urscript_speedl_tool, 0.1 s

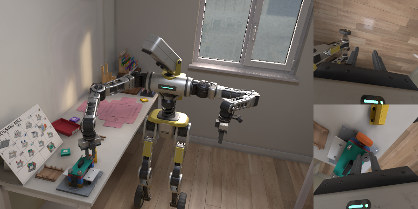R -310 958 1247, 0 100 0, 83 0 55, 24. L 413 843 1317, -1 100 0, -24 0 -97, 40. Base. Camera 1072, 3 44 90, 100 -6 0

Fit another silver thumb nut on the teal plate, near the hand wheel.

speedl(in_tool([0.002, 0.004, 0.001, 0.06, -0.01, 0.40]), a=5) # right
rq_move(165) # right
speedl(in_tool([0.000, 0.000, 0.000, 0.00, 0.00, 0.00]), a=5) # left
rq_move(162) # left
set_base([0.000, 0.000, 0.00])
